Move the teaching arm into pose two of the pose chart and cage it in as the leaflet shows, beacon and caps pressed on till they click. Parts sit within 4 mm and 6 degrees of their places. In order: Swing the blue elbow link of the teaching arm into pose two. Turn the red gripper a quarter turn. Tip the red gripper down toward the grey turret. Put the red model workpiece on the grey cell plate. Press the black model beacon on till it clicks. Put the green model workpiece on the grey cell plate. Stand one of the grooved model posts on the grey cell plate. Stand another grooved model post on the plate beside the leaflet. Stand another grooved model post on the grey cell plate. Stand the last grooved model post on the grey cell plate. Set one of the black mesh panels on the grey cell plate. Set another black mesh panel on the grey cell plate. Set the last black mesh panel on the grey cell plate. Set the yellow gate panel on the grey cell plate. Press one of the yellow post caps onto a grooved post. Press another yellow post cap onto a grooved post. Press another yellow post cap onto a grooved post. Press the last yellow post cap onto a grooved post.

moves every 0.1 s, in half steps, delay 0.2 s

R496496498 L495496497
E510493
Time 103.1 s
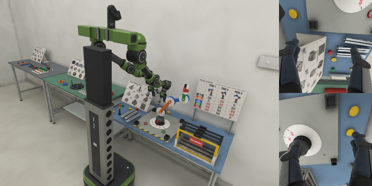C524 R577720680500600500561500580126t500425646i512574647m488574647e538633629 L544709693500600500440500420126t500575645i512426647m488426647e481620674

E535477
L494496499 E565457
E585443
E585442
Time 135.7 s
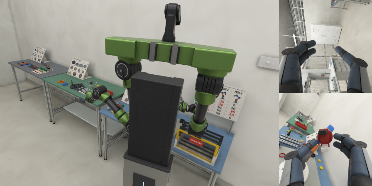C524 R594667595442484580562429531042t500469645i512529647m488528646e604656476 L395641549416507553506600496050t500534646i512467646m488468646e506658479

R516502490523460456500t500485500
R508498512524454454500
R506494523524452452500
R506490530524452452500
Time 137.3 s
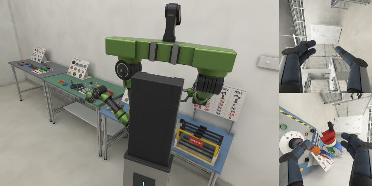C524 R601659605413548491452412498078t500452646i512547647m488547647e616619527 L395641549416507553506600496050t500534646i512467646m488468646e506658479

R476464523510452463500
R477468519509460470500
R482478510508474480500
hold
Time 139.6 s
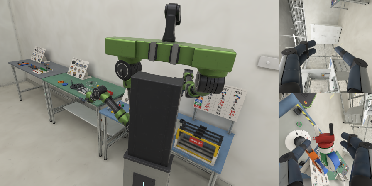C524 R591661606436571472435430471078t500452646i512547647m488547647e604616531 L395641549416507553506600496050t500534646i512467646m488468646e506658479

hold
R496504495
Rt500504500i500496500m500497500
Rt500505500i500495500m500496500
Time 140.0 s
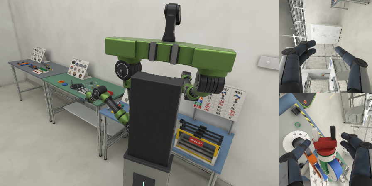C524 R588664605436571472435430471078t500452646i512547647m488547647e603618529 L395641549416507553506600496050t500534646i512467646m488468646e506658479

hold
Rt500505500i500495500m500496500
Rt500505500i500495500m500496500
Rt500505500i500495500m500495500
Rt500505500i500495500m500495500
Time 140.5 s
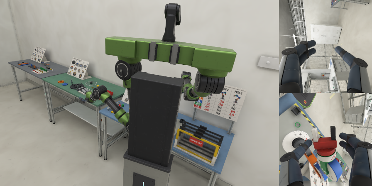C524 R588664605436571472435430471068t500458646i512542647m488543647e603618529 L395641549416507553506600496050t500534646i512467646m488468646e506658479

Rt500505500i500495500m500495500
Rt500505500i500495500m500495500
Rt500501500i500495500m500495500
Ri500495500m500495500
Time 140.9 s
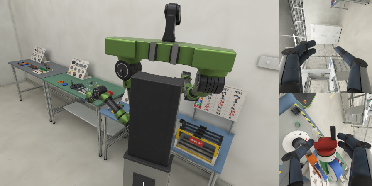C524 R588664605436571472435430471057t500463646i512536647m488538647e603618529 L395641549416507553506600496050t500534646i512467646m488468646e506658479

Rt500499500i500495500m500494500
Ri500495500m500499500
Rt500508499i500495499m500495499
Rt500523494i500486496m500485496
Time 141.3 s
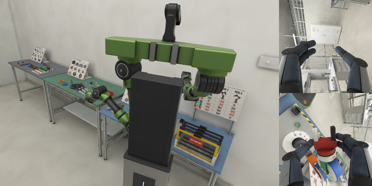C524 R588664605436571472435430471053t500462646i512531647m488533647e603618529 L395641549416507553506600496050t500534646i512467646m488468646e506658479

Rt500535487i500477492m500475492
Rt500537486i500474491m500473491
Ri500472491m500471491
hold
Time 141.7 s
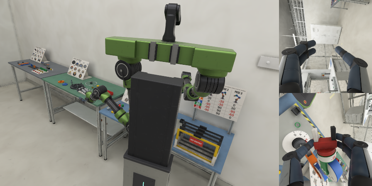C524 R588664605435571471435429471048t500466645i512531646m488533647e603618529 L395641549416507553506600496050t500534646i512467646m488468646e506658479

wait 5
R501500497513500495500
R499508498525500492500
R497520499540502488500
R497530499553502488500
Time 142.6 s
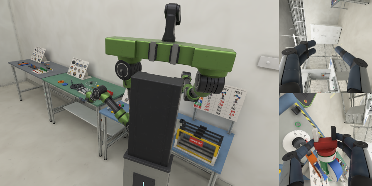C524 R588665605437573475434432468048t500466645i512531646m488533647e602622527 L395641549416507553506600496050t500534646i512467646m488468646e506658479

R496536499561506487500
R492540503566508488500
R491540503566512488500
R489540506566514490500
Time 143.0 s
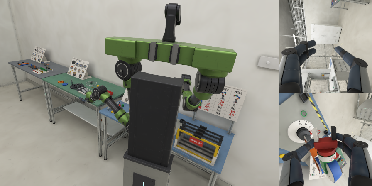C524 R588671605442582500428449452048t500466645i512531646m488533647e600637513 L395641549416507553506600496050t500534646i512467646m488468646e506658479

R488540508564518490500
R487538511565520492500
R486536513563522493500
R486536515562524496500
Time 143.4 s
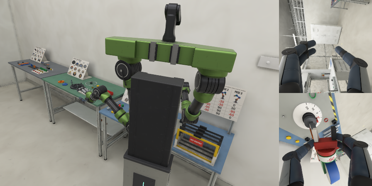C524 R586678608449579534421472445048t500467644i512531646m488533647e596649496 L395641549416507553506600496050t500534646i512467646m488468646e506658479

R486534520563528497500
R484532520559528499500
R483526519551524499500
R486518515540520501500
